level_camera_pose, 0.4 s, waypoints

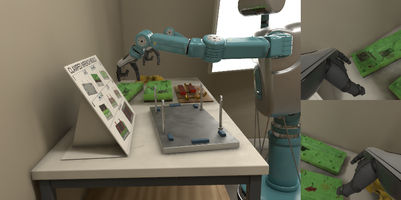R -4 176 1692, -9 94 -33, -96 2 29, 53, tips 15 0 124, 15 93 126, 6 44 74. L -112 197 1245, 7 94 34, 99 -1 -17, 53, tips 15 -1 125, 15 -93 126, 6 -44 74. Base. Camera 1136, -1 24 97, 100 5 0
R499544673491594467404502529053t500500500i500500500m500500500 L472549561507594534599499483053t500500500i500500500m500500500 B500500500

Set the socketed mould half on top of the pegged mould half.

Ri500501500m500500499 Li500501500 B590479512
